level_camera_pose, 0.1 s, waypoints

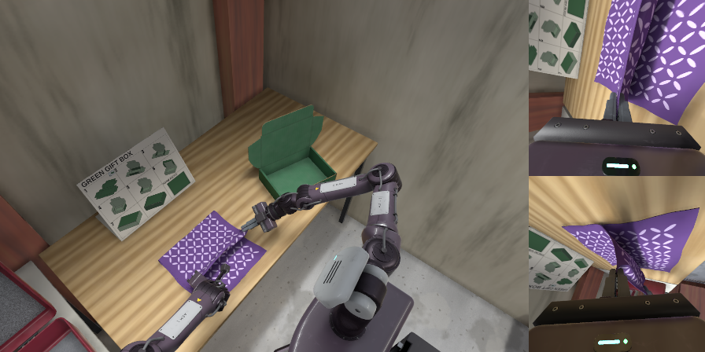R -60 1187 713, -80 57 -18, 43 35 -83, 2. L -229 1192 503, -47 67 57, 63 71 -32, 2. Base. Camera 2073, 1 77 64, 100 -1 0
R485797428420557482543535417002 L443798376453567557563571468002 B500500500

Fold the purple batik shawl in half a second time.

R490804425422560480550539422000 L448804372453567557563571468002
